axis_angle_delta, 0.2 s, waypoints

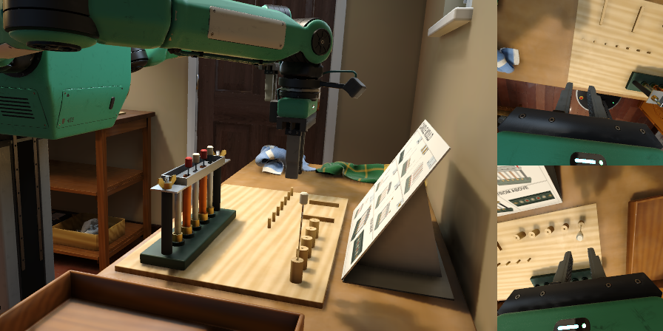R 651 -178 212, 0 0 -100, 0 -100 0, 28. L 483 334 293, 0 0 -100, 1 -100 0, 27. Base. Camera 778 -922 387, -26 94 -22, 96 28 4

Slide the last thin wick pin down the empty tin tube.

right position: 2.1 -0.5 -1.0; rotation: -0.42 -0.90 -0.14 0.6
left position: 0.0 0.0 0.0
base: 0.0 0.0 0.0
